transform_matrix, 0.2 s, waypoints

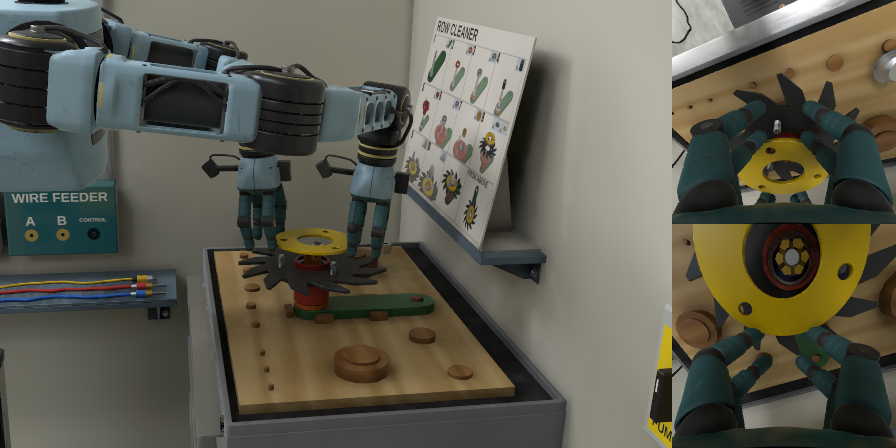R 516 2 144, -7 2 -100, 34 94 -1, 40, tips 18 -27 131, 19 29 131, -19 21 130, -19 -22 130. L 363 55 144, 8 -3 -100, 33 94 0, 36, tips 19 26 131, 19 -26 131, -19 -27 131, -19 27 131. Base. Camera 217 -1198 563, 19 93 -30, 98 -19 4
right matrix: -0.939 0.336 -0.071 0.516 0.336 0.942 0.020 0.002 0.074 -0.006 -0.997 0.144; gripper: 0.040; thumb: 0.018 -0.027 0.131; index: 0.019 0.029 0.131; middle: -0.019 0.021 0.130; ring: -0.019 -0.022 0.130
left matrix: -0.940 0.333 0.078 0.363 0.331 0.943 -0.030 0.055 -0.083 -0.002 -0.997 0.144; gripper: 0.036; thumb: 0.019 0.026 0.131; index: 0.019 -0.026 0.131; middle: -0.019 -0.027 0.131; ring: -0.019 0.027 0.131
base: 0.000 0.000 0.000

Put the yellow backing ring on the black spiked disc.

right matrix: -0.941 0.330 -0.077 0.510 0.329 0.944 0.028 0.015 0.082 0.001 -0.997 0.144; gripper: 0.025; thumb: 0.019 -0.025 0.131; index: 0.019 0.025 0.131; middle: -0.019 0.023 0.131; ring: -0.019 -0.024 0.130
left matrix: -0.939 0.333 0.086 0.366 0.331 0.943 -0.031 0.065 -0.091 -0.001 -0.996 0.144; middle: -0.019 -0.019 0.130; ring: -0.019 0.021 0.130
